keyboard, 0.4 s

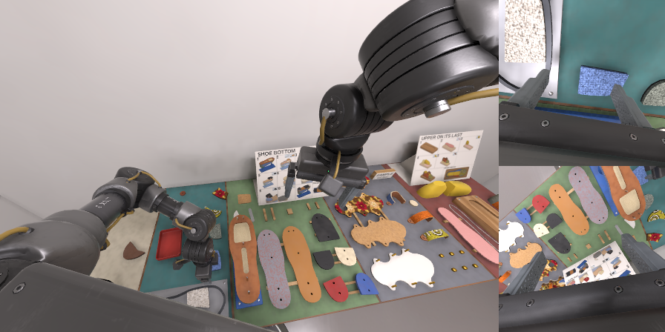R 149 318 221, 0 100 0, -98 0 22, 110. L -158 751 184, 0 100 0, -8 0 100, 90. Base. Camera 1603, 0 71 71, 100 0 0

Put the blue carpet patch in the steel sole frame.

L> d12 f11 w31
